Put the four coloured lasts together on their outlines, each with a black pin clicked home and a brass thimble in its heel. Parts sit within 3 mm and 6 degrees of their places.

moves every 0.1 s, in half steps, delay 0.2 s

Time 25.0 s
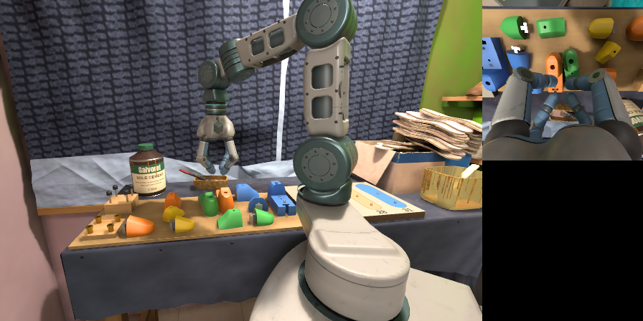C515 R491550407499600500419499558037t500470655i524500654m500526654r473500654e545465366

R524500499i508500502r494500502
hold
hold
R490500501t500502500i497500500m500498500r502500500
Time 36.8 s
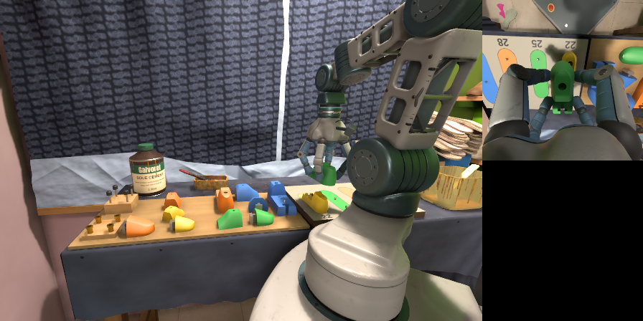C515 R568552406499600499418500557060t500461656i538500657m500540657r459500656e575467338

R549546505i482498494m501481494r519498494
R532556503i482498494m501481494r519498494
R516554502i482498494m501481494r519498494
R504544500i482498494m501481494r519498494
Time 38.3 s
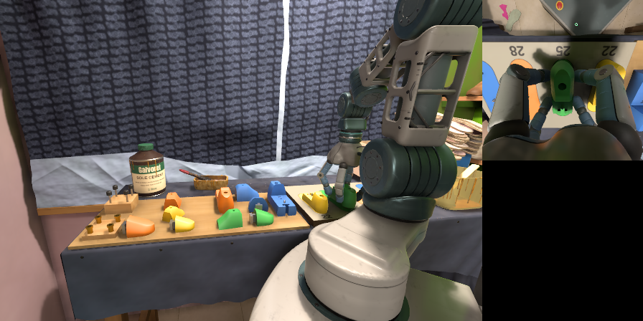C515 R578569407500600500419500558060t500461656i538500656m500540657r459500656e576465345

R500510500i482497494m501481494r519497494e511498505
R500512500i482497494m501481494r519497494e507500507
R498512500i482497494m501481494r519497494e505500506
R500510500t500508498i487498496m501487496r514498496e505500506
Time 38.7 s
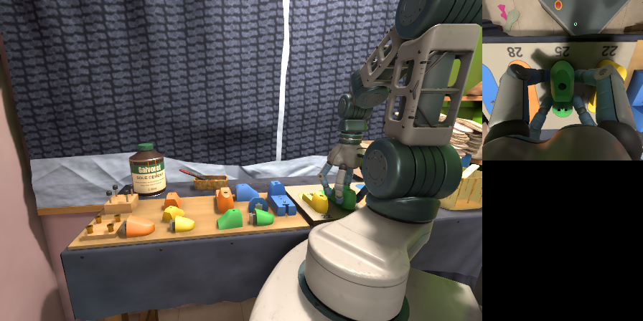C515 R578571407499600500419499559060t500461656i538500656m500540657r459500656e577465346

Rt500502499i496499499m500496499r504499499e506500501
R500502500500500500500t500499500i501500500m500501500r499500500
Rt500497500i503500500m500503500r497500500
Rt500496500i504500500m500504500r496500500
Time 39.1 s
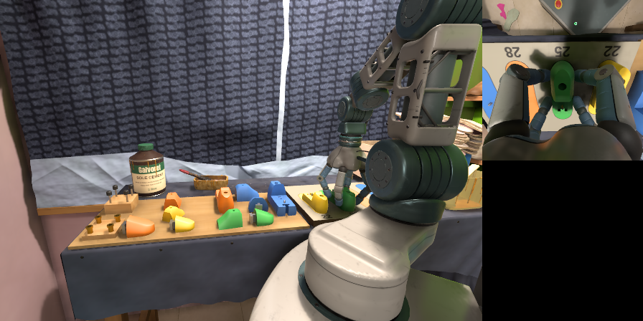C515 R578571407499600500419499559061t500460656i538500657m500540657r459500657e578465347

hold
hold
R500498498r499500500
R500488498
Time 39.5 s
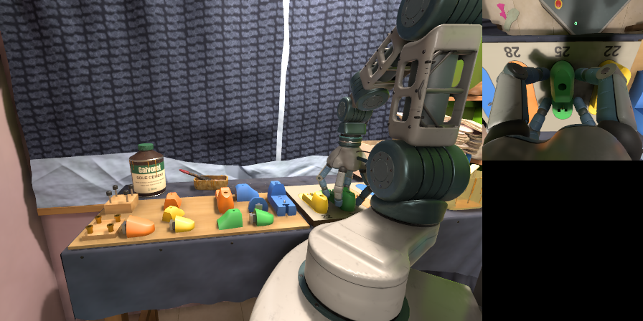C515 R578572407499600500419499559069t500456656i542500657m500544657r455500657e578466347

R500474500t500503502i499500501m500497501r503500501
R500452500
R498434500t500503501r504500501
R488432499500502500500t500502499i496500499m500496499r504500499
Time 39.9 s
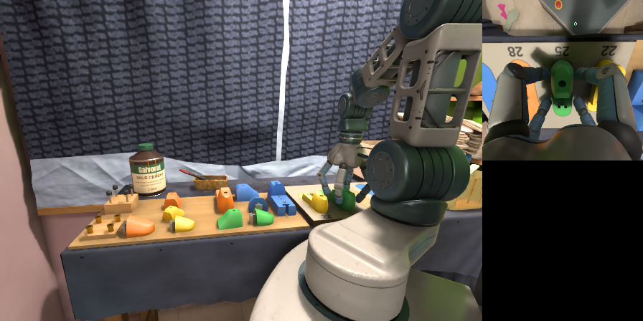C515 R578564407499600501419499559065t500458658i542500657m500542658r457500657e578466343

R474442499500506500500t500500499i499500500m500499500r502500500
R452460499498512500500
R431476497498518500500
R411490495498522500500
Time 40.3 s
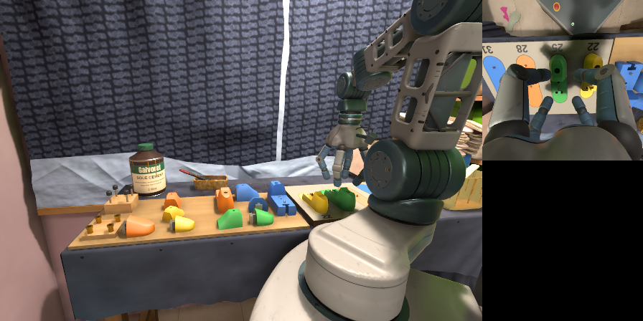C515 R573554406500600501422499563063t500459657i540500657m500541657r459500657e577466337

R397496495500526500500e500502516
R389500494500526500500
R389500494500528502500
R387502494498528502500
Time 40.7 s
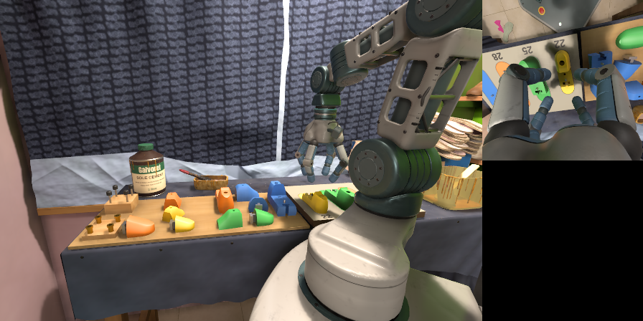C515 R552552405500600501434500575064t500459657i541500657m500541658r459500657e576467340

R387500494498528502500
R387500494500528500500
R389500494500528502500
R387500494500526502500
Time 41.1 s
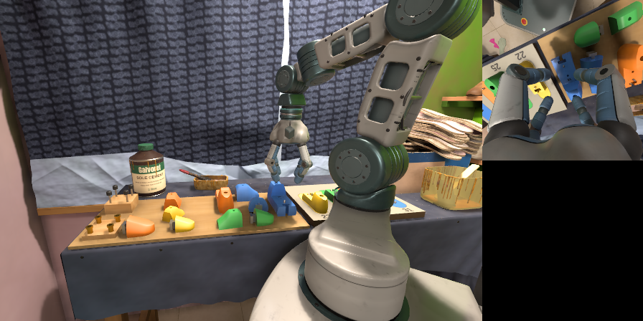C515 R525553404501600500453500588064t500459657i541500657m500541658r459500657e570467349

R389502494500526502500
R393506495500526502500
R401512494500526502500
R417524495500522502500
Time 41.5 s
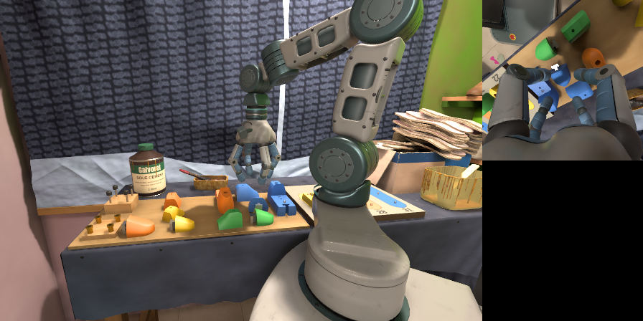C515 R502553402500600500471500596064t500459657i541500657m500541658r459500657e558466359

R435532497500516500500
R458528498500510502500
R474518499500506502500
R488508499
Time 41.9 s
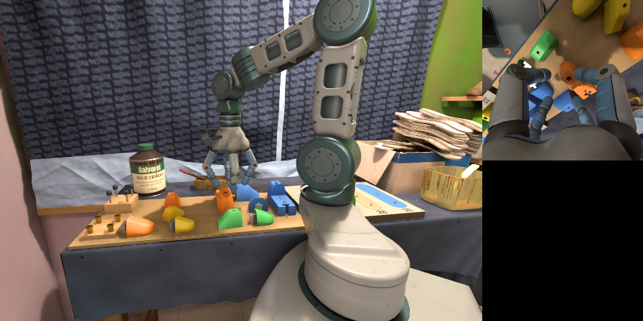C515 R491559402501600500481500598064t500459657i541500657m500541658r459500657e546465365

hold
hold
hold
hold
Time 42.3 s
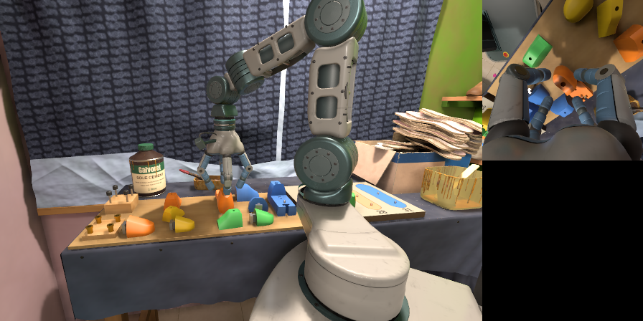C515 R489560402500600500482500598064t500459657i541500657m500541658r459500657e544465365

R502504500
R502506500500502500500
R500508502
R500510502
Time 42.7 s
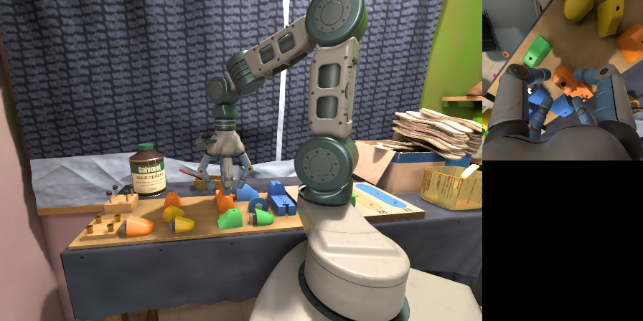C515 R489560402500600500483500598064t500459657i541500657m500541658r459500657e544465365

R500518500
R500524500
R500526500
R500524500
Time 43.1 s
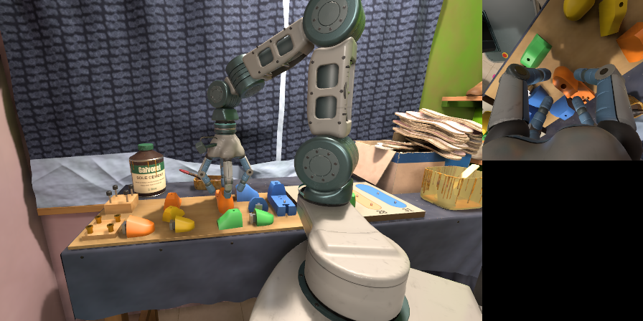C515 R489564402500600500483500599064t500459657i541500657m500541658r459500657e543466367

R500520500
R500516500t500503501i498500500m500497500r502500500
R500510500t500503500i494500499m500494499r506500499
R500506500t500502500i498500500m500498500r502500500
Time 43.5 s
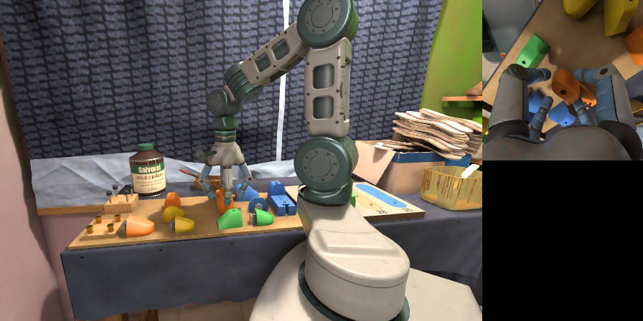C515 R489568402500600500483500599063t500459657i541500657m500541658r459500657e541466368

Rt500505499i491500498m500491498r508500498
Rt500500501i501500500m500501500r499500500
Rt500504500i496500500m500496500r504500500
Rt500504501i498500501m500502501
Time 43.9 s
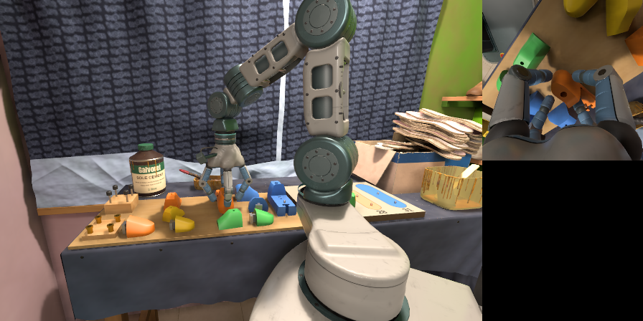C515 R489569402500600500483500599053t500464657i534500656m500535657r465500656e540466368

Rt500505500r503500501
Rt500500499i496500501r503500501
Rt500499499i496500500r504500500
Rt500505498i496500498m500494498r504500498
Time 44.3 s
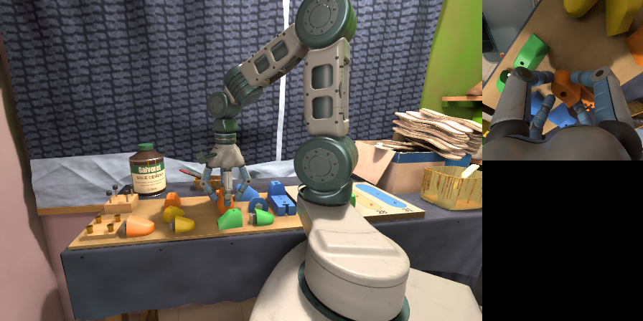C515 R489569402500600500483500599052t500466658i533500657m500537658r467500657e540466368

Rt500511497i489500495m500485495r511500495
Rt500515495i482500492m500478492r518500492
Rt500514495m500477491r516500493
Rr512500495
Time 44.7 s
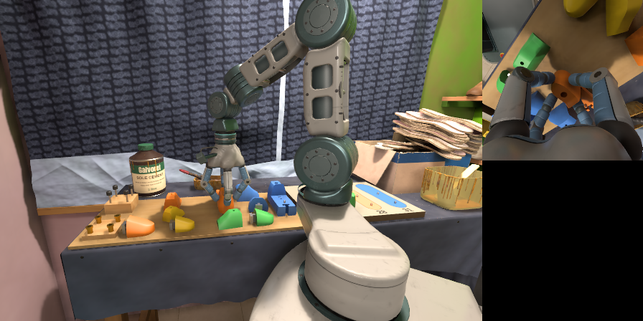C515 R489569402500600500483500599047t500469656i527500655m500535657r474500655e540466368

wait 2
R500488498i486500494
R500472498
R500446500
R504428502e533498486
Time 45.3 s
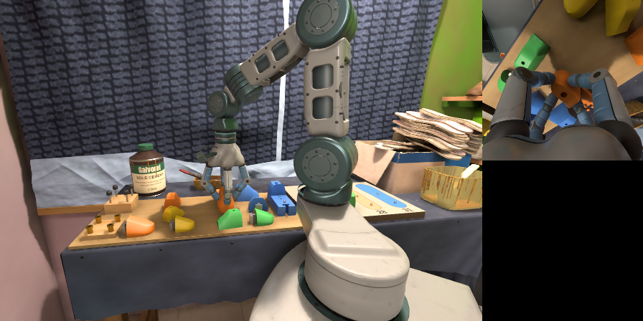C515 R489567402500600500483500599047t500469656i526500655m500535657r475500655e542466367

R516420500
R534424500
R557440502
R579456502
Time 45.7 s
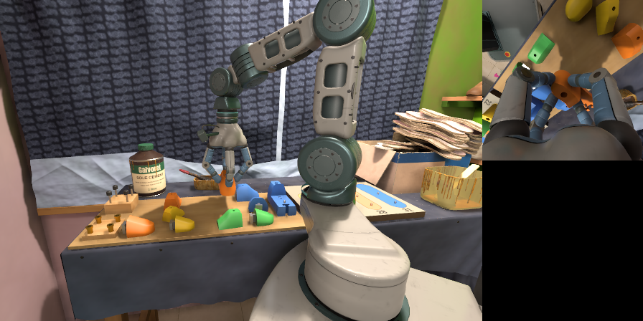C515 R493551402500600500483500599047t500469656i526500655m500535657r475500655e550465363

R599474502
R607488503
R611498502
R613500502
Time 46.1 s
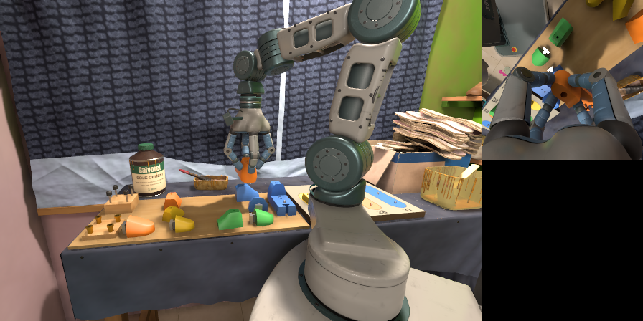C515 R515545402499600500483500599047t500469656i526500655m500535657r475500655e564467354

R613500500
R613498502
R613498502e530502457
R613500502500502498500
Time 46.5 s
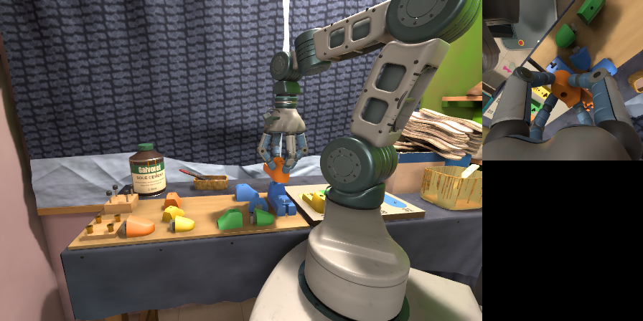C515 R538545403499600500483500599047t500469656i526500655m500535657r475500655e574469342

R611500502t500514495i487501494r512501495
R611498502
R611498502500500498500
R613498502
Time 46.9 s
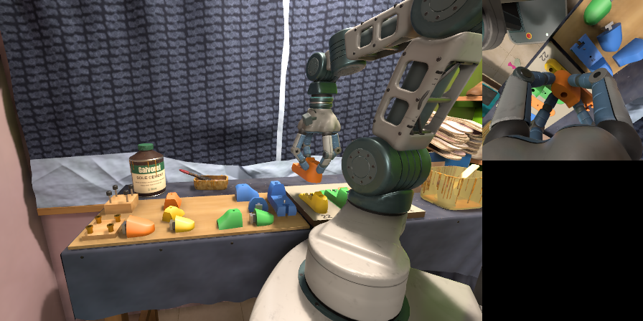C515 R559545403499600500484500599047t500469656i526500655m500535657r475500655e576468334

R611500502
R611500502
R601500503i487501495r511501495
R589504505i487501495r511501495
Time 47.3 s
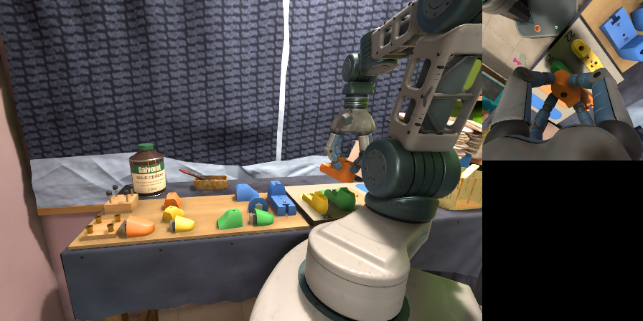C515 R583545403499600499483501599047t500469656i526500655m500535657r475500655e576467333

R571516505i487501495m501477491r511501495
R553530503i487501494m501477491r511501495
R530546503i487501494m501477491r511501495e516498518
R514558501500502498500i487502494m501477491r511501495e516500518
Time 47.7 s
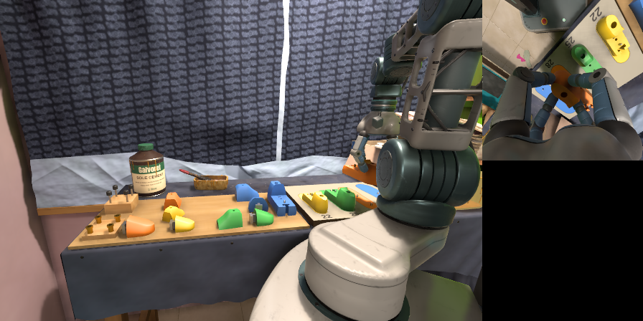C515 R598549404500600499483501599047t500469656i526500656m500535657r475500655e578465337

R506556499i487502495m501477491r511502495
R500546500i487502495m501477491r511502495
R498530502i487502494r511502495
R498518500i487502494m501477491r511502495
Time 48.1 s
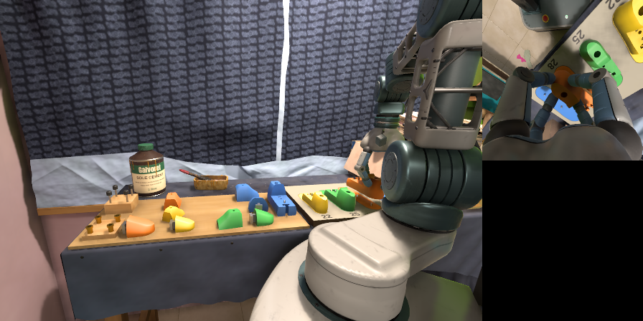C515 R600560404500600499484501599047t500469656i526500656m500535657r475500655e581465342

R500506500i487502494r511502495
Ri487502494r511502495
Ri487502494m501477490r511502495
Ri487502494m501477490r511502495
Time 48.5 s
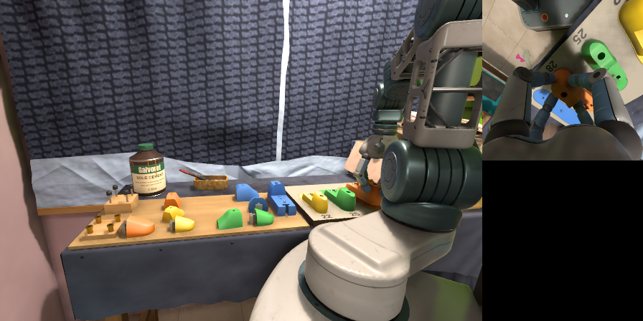C515 R600562404500600499484501599047t500469656i526500656m500535657r475500655e581465343

Ri487502494m501477490r511502495
R498500500502500502500i487502494m501477490r511502495
R498502500504500502500i487502494m501477490r511502495
R500506498i487502494m501477490r511502495
R500508500i487502494m501477490r511502495
R500510500i487502494m501477490r511502495
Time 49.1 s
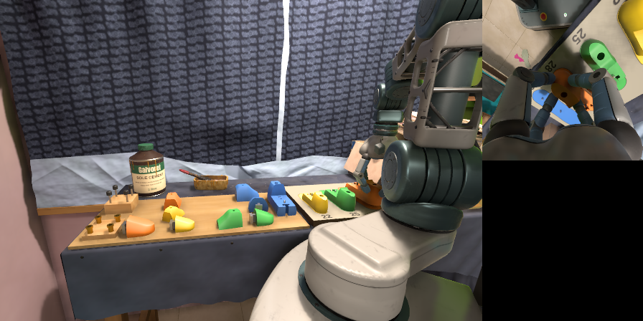C515 R600563404500600501484499599047t500469656i526500656m500535657r475500655e581465342

R500510500i487502494m501477490r511502495
R500512500i488502495m501477491r511502496
R500510500t500510496i491502496m501484494r508502497
Rt500503499i497500499m500495499r502500499
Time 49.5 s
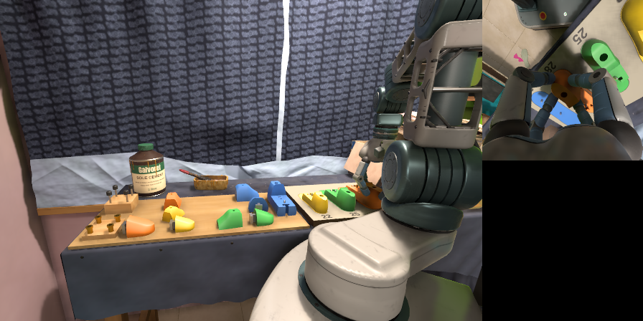C515 R600566404500600501484499599047t500469656i526500656m500535657r475500655e581465343

Rt500499500i501500500m500501500r499500500
R500500500t500497500i503500500m500503500r497500500
Rt500495500i507500500m500505500r493500500
Rt500492501i512500501m500507500r488500502
Rt500494501m500504500r489500502
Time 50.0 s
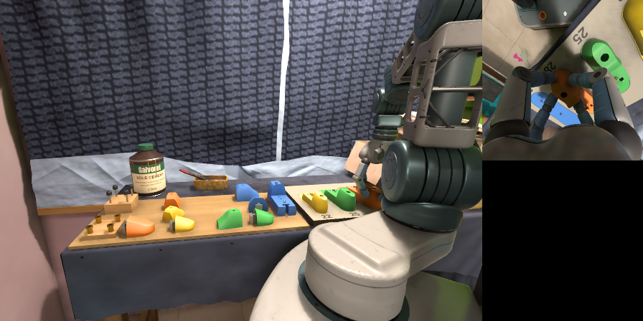C515 R600566404500600501484499599052t500466657i528500656m500537657r473500655e581465343

Rm500501500
R500492500i503500501m500498500r496500501
R500480500t500498500i503500501m500499500r497500501
R498462498t500494500i507500501m500505500r492500501
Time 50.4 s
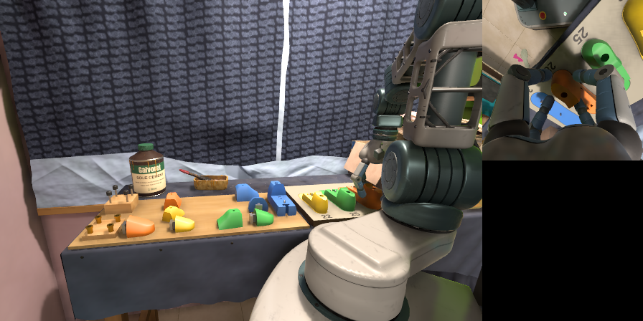C515 R600566404500600501484499599063t500460657i539500657m500542658r462500657e581465343

R494444499t500494500
R479442496500502500500
R459454492500506500500
R434472489500510500500
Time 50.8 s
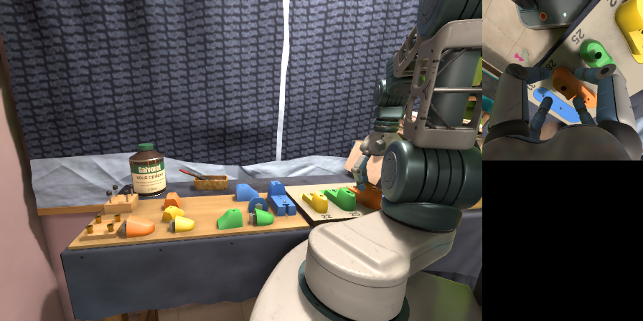C515 R599557404500600501485499599072t500455658i545500658m500545658r455500658e579466338

R414486483498516502500
R397496479498518502500e496512466
R391500477498518500500
R387500478500518500500
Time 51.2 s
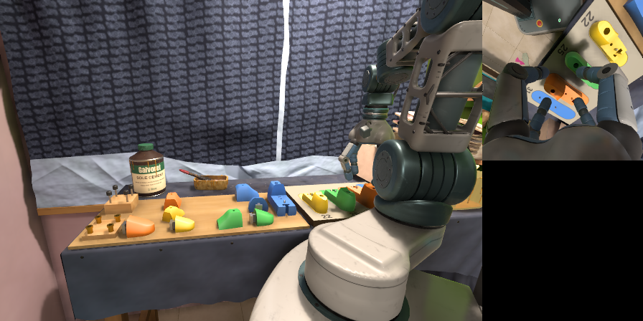C515 R585552401500600501494499600074t500454658i546500658m500546658r454500658e576468330

R385500478500520502500e501524486
R385500478498520502500e495528494
R385502478498518502500
R385502478498518502500e515516531
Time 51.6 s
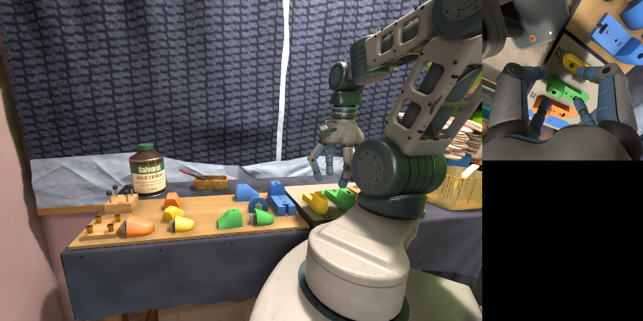C515 R558551395500600501509499600074t500454658i546500658m500546658r454500658e577473327

R387500476498520502500e524500554
R387500478498520502500e516484575
R385500478498518502500e497474585
R385500478498518502500e473468585
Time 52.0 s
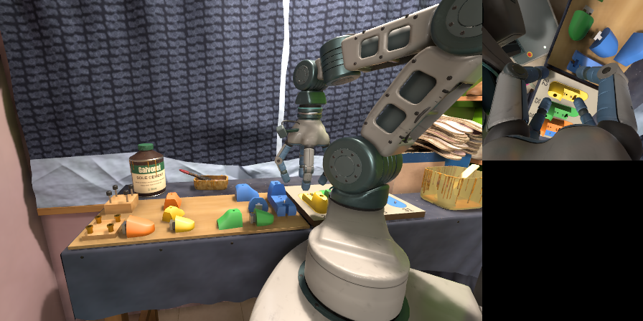C515 R535551391500600501523499597074t500454658i546500658m500546658r454500658e582474337

R385500476500520502500e452470581
R385502476500520502500
R385502476500520502500
R383508478498518502500
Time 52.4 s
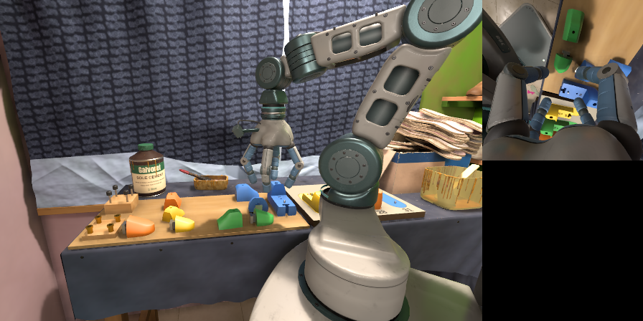C515 R514551387501600501535499594074t500454658i546500658m500546658r454500658e573468354

R385518478498518502500
R391532479500518502500
R397546481500518502500
R410552483500516502500
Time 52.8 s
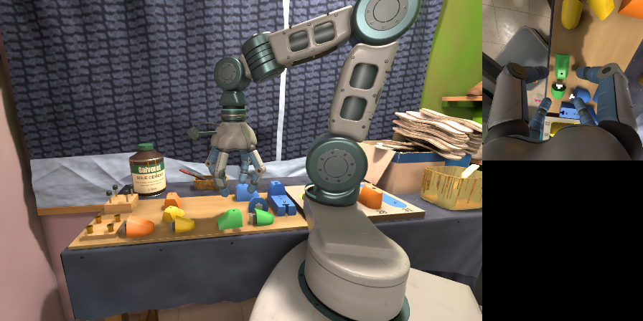C515 R487555381501600500549499587074t500454658i546500658m500546658r454500658e552466363

R424552486500512502500
R445540490500508502500
R465528494500506502500
R481514496
